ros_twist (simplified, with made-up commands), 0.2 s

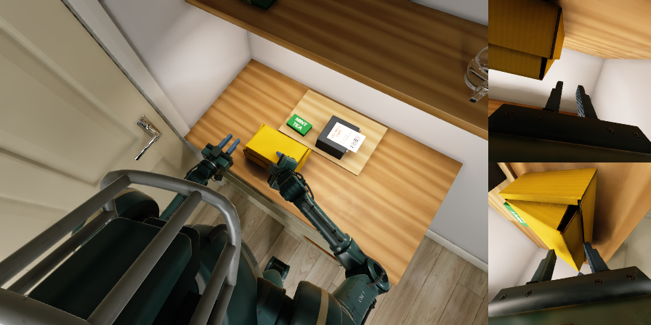R 441 23 105, 50 50 -71, -85 13 -51, 54. L 454 203 115, 98 -15 -17, 15 99 -2, 26. Base. Camera 157 -123 953, 26 27 -93, 45 -88 -13

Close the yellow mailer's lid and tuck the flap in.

right_twist: {linear: {x: -0.049, y: -0.007, z: -0.037}, angular: {x: -0.02, y: -0.18, z: 0.04}}
right_gripper: {position: 0.054}
left_twist: {linear: {x: 0.000, y: 0.000, z: 0.000}, angular: {x: 0.00, y: 0.00, z: 0.00}}
left_gripper: {position: 0.026}
cmd_vel: {linear: {x: 0.000, y: 0.000}, angular: {z: 0.00}}
